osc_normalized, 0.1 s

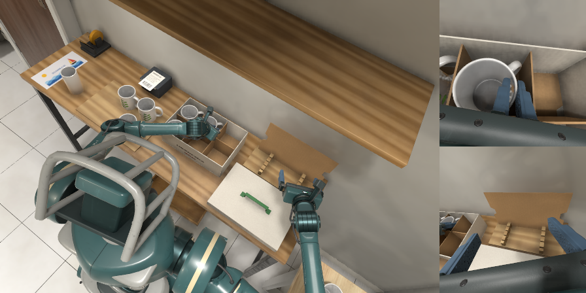R 456 -376 298, 85 22 -47, 25 -97 0, 110. L 624 13 87, 67 -18 -72, -26 -97 -1, 11. Base. Camera -58 -225 1149, 49 14 -86, 45 -89 11

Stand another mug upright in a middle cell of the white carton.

[0.000, 0.000, 0.000, 0.000, 0.000, 0.000, -1.00, 0.002, -0.002, -0.002, 0.001, 0.004, -0.001, 0.63, 0.000, 0.000, 0.000]
